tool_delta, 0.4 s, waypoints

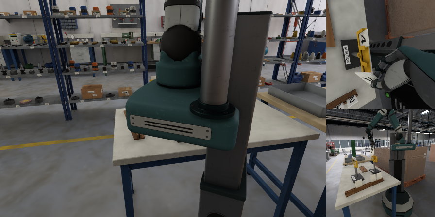R 109 199 935, -52 84 14, 58 46 -67, 0, tips 12 26 126, 22 41 116, 5 42 111. Base. Camera 552, 0 39 92, 100 1 0

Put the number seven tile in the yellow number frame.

R506532475495533559499t500506499i499498498m500498498 B500500500
